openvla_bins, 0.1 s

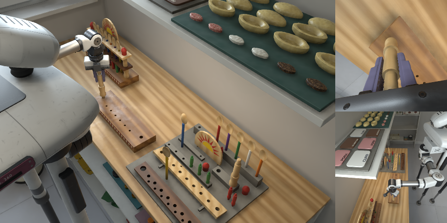R -326 -157 1526, -1 72 69, 99 -9 10, 23. Base. Camera 1101, 0 -72 -69

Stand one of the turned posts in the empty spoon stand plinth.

128 131 130 128 128 128 0 128 128 128
